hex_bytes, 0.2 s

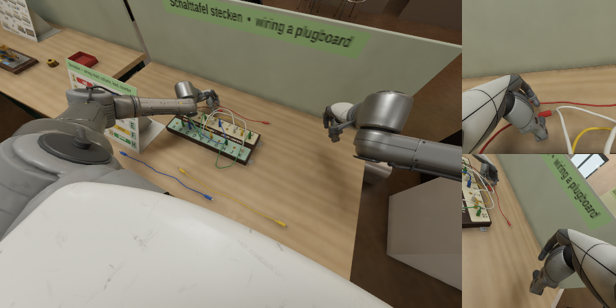R 335 472 369, 19 98 1, -6 0 100, 12, tips 16 31 122, 18 71 123, 7 47 80, -11 43 71. L -73 673 688, 44 90 -8, -17 -1 -99, 13, tips 16 -30 123, 18 -71 124, 7 -47 80, -11 -43 71. Base. Head 27 59. Camera 1500, 0 86 51, 100 0 0

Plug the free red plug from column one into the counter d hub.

800800800800800800E348008008008008008008008008008008008007E77FD8A98097EB7E7DF6800800800800800800800800800800800800800800800800800
